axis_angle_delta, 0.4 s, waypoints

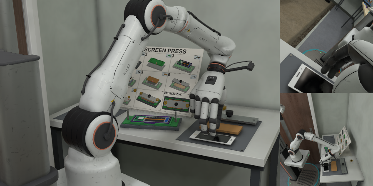R 536 -82 46, -2 0 -100, -97 -24 2, 56, tips 22 28 177, 34 105 178, 9 105 178, -14 57 94, -31 56 85. Base. Camera -497 -710 519, 70 66 -27, 68 -73 -3

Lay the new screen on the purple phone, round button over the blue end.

position: -0.2 0.1 -1.6; rotation: 0.29 -0.72 0.63 0.1; gripper: 5.6; thumb: 0.0 0.0 0.0; index: 0.0 0.1 0.0; middle: 0.0 -0.1 0.0; ring: 0.0 0.0 0.0; little: 0.0 0.0 0.0
